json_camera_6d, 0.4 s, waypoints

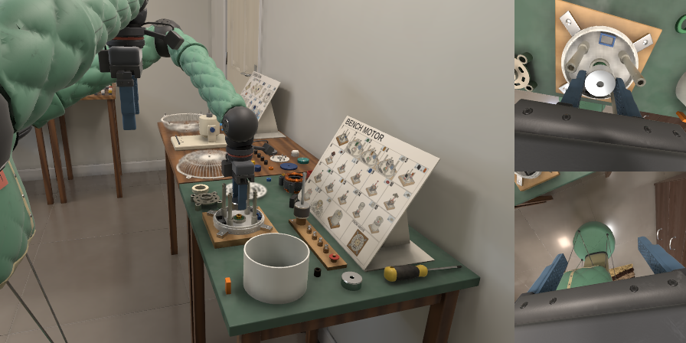R -229 -103 744, -3 94 35, 22 35 -91, 110. L -48 78 1083, -3 93 35, 30 35 -89, 43. Camera 540, 3 -94 -35
{"right": {"position": [-0.229, -0.103, 0.744], "rotation": [0.975, -0.051, 0.215, 0.219, 0.348, -0.911], "gripper": 0.110}, "left": {"position": [-0.048, 0.078, 1.083], "rotation": [0.953, -0.082, 0.291, 0.301, 0.346, -0.889], "gripper": 0.043}}

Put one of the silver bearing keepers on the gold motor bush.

{"right": {"position": [-0.229, -0.104, 0.744], "rotation": [0.975, -0.052, 0.215, 0.219, 0.348, -0.912], "gripper": 0.110}, "left": {"position": [-0.048, 0.099, 1.093], "rotation": [0.950, -0.082, 0.300, 0.310, 0.345, -0.886], "gripper": 0.033}}
